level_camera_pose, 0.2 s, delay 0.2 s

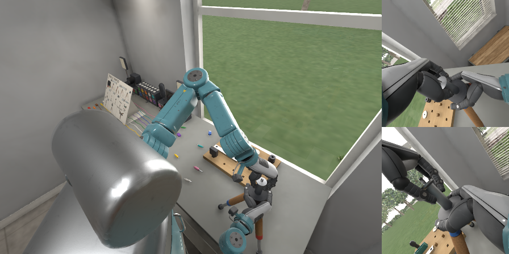R 208 630 369, 9 9 99, 100 3 -9, 34, tips 15 21 123, 23 74 124, 6 68 124. L 207 573 339, -1 100 -1, -100 -1 5, 16, tips 15 -31 124, 24 -61 125, 7 -62 125. Base. Camera 863, -4 65 76, 100 6 0
R552657342509509599600503491034t500500500i500500500m500500500 L552643335499600499400499505016t500500500i500500500m500500500 B500500500

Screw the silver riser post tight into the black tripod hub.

R552658342509509599600502491020t498516497i499489498m500492497 L552643335499600499404499527002t502493498i499504499m500504499
